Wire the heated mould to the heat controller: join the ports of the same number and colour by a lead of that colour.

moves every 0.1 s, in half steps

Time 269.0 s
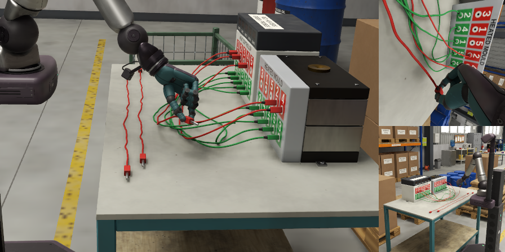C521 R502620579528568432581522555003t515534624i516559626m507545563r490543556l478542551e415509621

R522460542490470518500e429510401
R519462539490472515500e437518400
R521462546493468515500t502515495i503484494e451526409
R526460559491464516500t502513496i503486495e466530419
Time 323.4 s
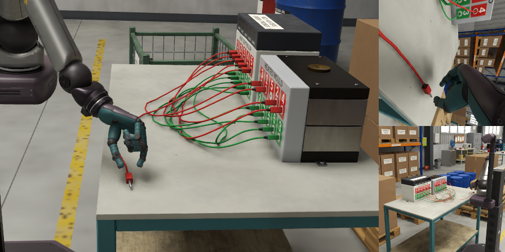C521 R470635539515573433598500522015t515526624i515568625m507543574r490540566l479539560e394521587

hold
R499498504
hold
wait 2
R496520505500502500500
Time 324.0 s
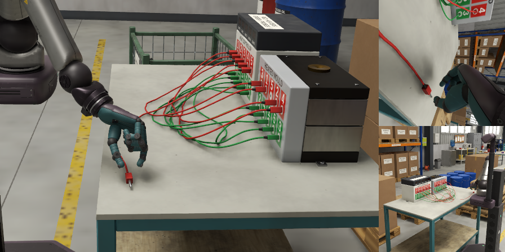C521 R470635540515573433598500522015t515526624i515568625m507543574r490540566l479539560e394521588

R494540508
R495552509
R495548506500502500500
R498530506
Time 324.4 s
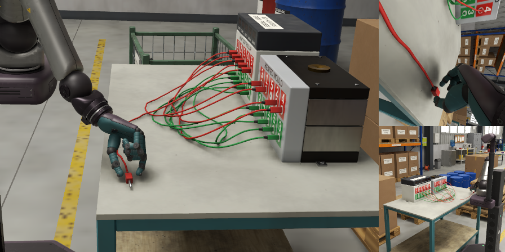C521 R469642541514573433598500521015t515526624i515568625m507543574r490540566l479539560e398524585

R497514503
hold
Rt501501500
Rt501505499i501495499m500500499r500500499l500500499
Rt502510498i502491498m500500497r500500497l500500497
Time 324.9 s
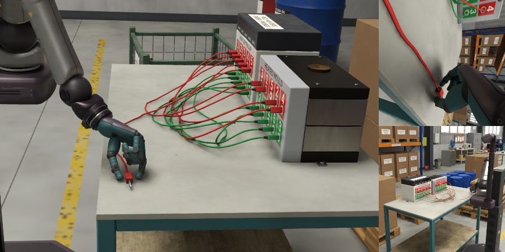C521 R469644541514573433598500520014t514527624i515568625m507543574r490540566l479539560e400525584

Rt502516496i502484496l501500497
Rt503522493i504479493m500500497r500500497
Rt502519493i503481493m500500497r500500497l501501497
Rt502519493m500500497r500500497
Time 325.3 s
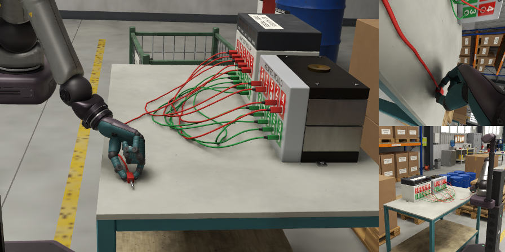C521 R469644541514573433598500520001t515536622i517560624m507543570r490540563l479539556e400525584

Ri502481492m500500497r500500497
Ri503480492m500500497r500500497l500500498
Rt502516494i503483494m500500497l500500498
Rt503518493i504481493m500500497r500501497l500500498
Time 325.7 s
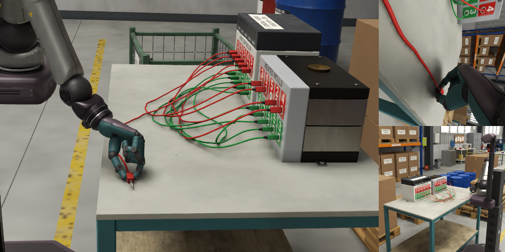C521 R469644541514573433598500520001t515536623i516560624m507543566r490540559l479540553e400525584

R499496502t503520492i504480492m500500497l500501498
R502476507499498502500m500501498
R507454516497492503500i502479491r499501499
R526432535495480503500t503517494i500482493m500501499l500501499e470460535
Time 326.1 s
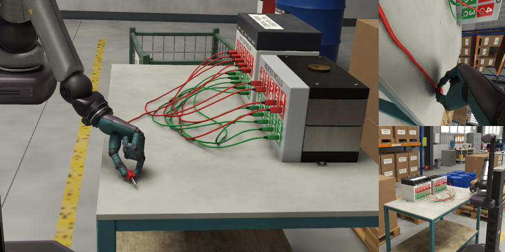C521 R470641542514573433598500521001t514536623i521559624m507544564r490541557l479541551e399523586

R539424553492468506500t503510497i496490496m500501499e465460536
R548426567489460509500t506506499i493493498r500501499e468464535
R553428571485458511500t507508498i498491497e473468535
R553432571483458514500t504508498i500493498r500502499
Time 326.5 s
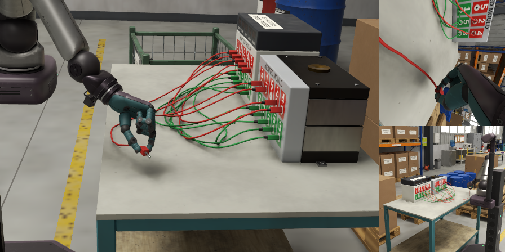C521 R477629551524570433591507540003t517534623i516560625m507545563r490542556l478542551e394517592

R552436569482458516500t501511497i501490497
R552440569480458517500t500508498i501493498
R553442568479460516500t500511496i502490496
R553446568479460516500t500513495i502487495
